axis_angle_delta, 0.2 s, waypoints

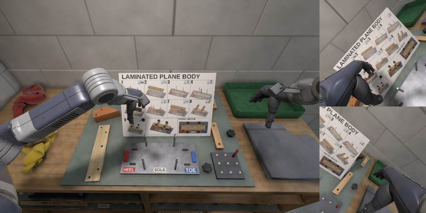R 472 -355 249, 0 0 -100, 100 0 0, 96, tips 15 -12 123, 21 106 124, 4 106 125, -13 107 122, -28 104 102. L 504 89 207, 0 0 -100, -94 35 0, 72, tips 15 -4 125, 24 -91 126, 6 -92 125, -10 -40 66, -21 -39 60. Base. Head 0 46. Camera 114 -1 645, 69 0 -72, 0 -100 0

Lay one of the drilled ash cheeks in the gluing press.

right position: 0.0 0.0 0.0
left position: -1.2 3.8 -3.3; rotation: 0.00 0.00 -1.00 13.8; gripper: 7.5; thumb: 0.0 0.3 0.0; index: 0.0 -0.1 -0.1; middle: 0.0 0.0 0.0; ring: 0.0 0.0 0.0; little: 0.0 0.0 0.0
base: 0.0 0.0 0.0
